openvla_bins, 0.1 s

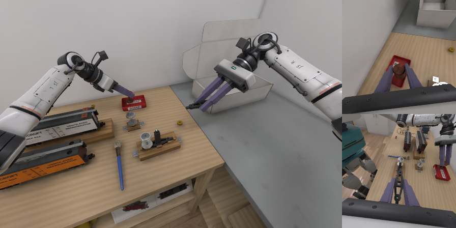R 106 -33 466, -70 68 23, -37 -61 70, 27. L -211 -102 660, 47 26 85, 71 47 -53, 40. Base. Camera 452, 0 -75 -67

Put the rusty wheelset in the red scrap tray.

128 128 128 128 128 128 1 129 132 133 128 128 128 74 128 128 128
